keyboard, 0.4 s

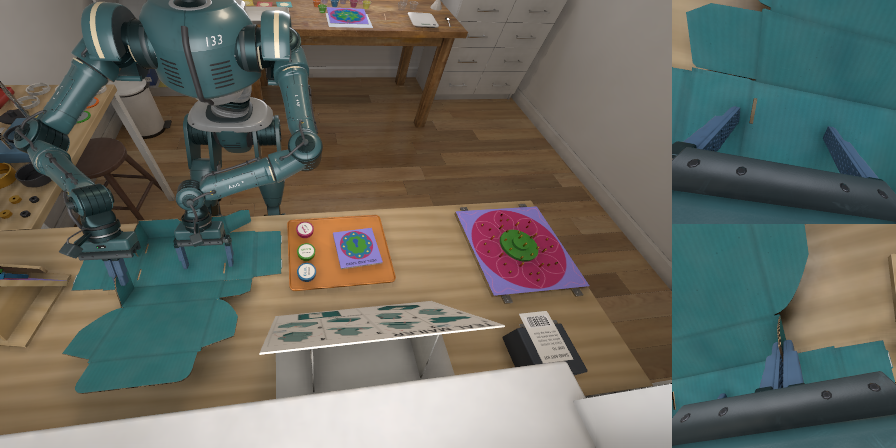R -485 705 326, 4 88 -47, -99 -1 -11, 2. L -309 757 409, 3 93 -37, -100 0 -10, 110. Base. Camera 774, 5 80 59, 100 -6 0

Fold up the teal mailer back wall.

R> a3 f7 w23 k5 l1 x2
